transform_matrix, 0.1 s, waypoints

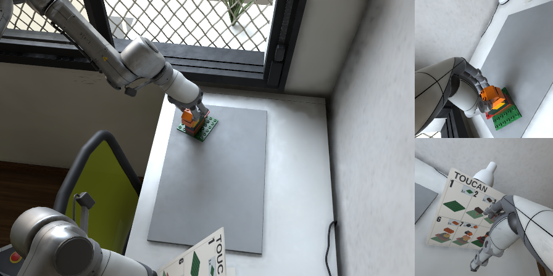R 601 99 1030, 0 0 -100, 100 0 0, 104, tips 9 -10 133, 25 112 135, 7 113 135, -11 113 131. L 502 618 902, 5 28 -96, -98 18 0, 26, tips 15 -28 134, 26 -69 136, 6 -70 135, -11 -47 60. Base. Camera 773 -36 1764, -18 55 -81, 94 33 1
right matrix: 0.000 1.000 -0.002 0.601 1.000 0.000 -0.002 0.099 -0.002 -0.002 -1.000 1.030; gripper: 0.104; thumb: 0.009 -0.010 0.133; index: 0.025 0.112 0.135; middle: 0.007 0.113 0.135; ring: -0.011 0.113 0.131
left matrix: -0.174 -0.983 0.054 0.502 -0.943 0.182 0.279 0.618 -0.284 -0.003 -0.959 0.902; gripper: 0.026; thumb: 0.015 -0.028 0.134; index: 0.026 -0.069 0.136; middle: 0.006 -0.070 0.135; ring: -0.011 -0.047 0.060
base: 0.000 0.000 0.000

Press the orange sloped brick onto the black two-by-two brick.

right matrix: 0.000 1.000 -0.001 0.602 1.000 0.000 -0.001 0.099 -0.001 -0.001 -1.000 1.029
left matrix: -0.183 -0.982 0.053 0.503 -0.938 0.190 0.289 0.620 -0.294 0.003 -0.956 0.899; gripper: 0.011; thumb: 0.017 -0.051 0.127; index: 0.024 -0.056 0.131; middle: 0.006 -0.060 0.131
base: 0.001 0.000 0.000
